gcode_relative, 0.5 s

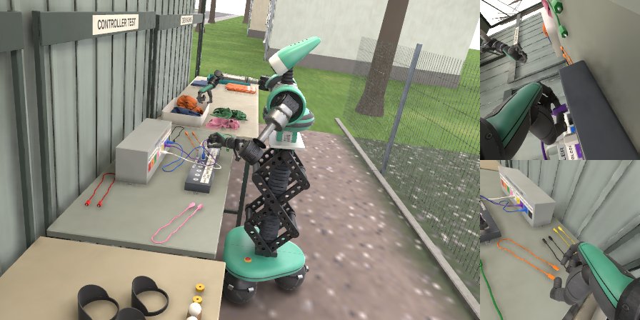R 488 -413 1035, -15 25 -96, 87 49 -1, 16, tips 17 25 107, 17 68 108, 6 44 75, -10 41 66, -21 39 60. L 423 -26 894, 95 15 -29, -19 97 -13, 1, tips 17 -35 106, 19 -58 107, 6 -45 63, -10 -43 56, -22 -41 51. Base. Camera 235 2073 1646, -1 -93 -36, -99 -4 13

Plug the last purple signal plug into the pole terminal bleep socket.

T1 G91 G1 X0.0 Y0.0 Z0.0 A0.0 B0.0 C0.0 S16.0
T2 G91 G1 X-1.6 Y2.2 Z-14.0 A0.0 B0.0 C0.0 S0.2
